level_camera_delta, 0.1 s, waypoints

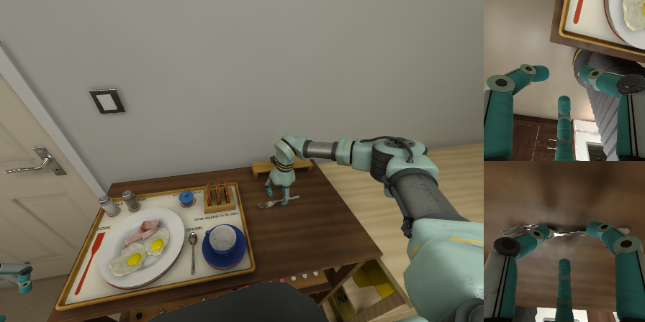R 152 600 500, 0 100 0, 98 0 -22, 56, tips 0 -30 151, 34 20 152, -34 20 152. L -480 463 105, 0 100 1, 60 0 80, 44, tips 0 30 147, 26 -15 147, -26 -15 147. Base. Head -15 40. Camera 651, 0 65 76, 100 0 0

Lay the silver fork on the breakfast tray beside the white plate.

R500521501500500500480t500506496i489494498m511494498 L500500500501500499500t500499499i501499500m500500500 B500500500 E500496
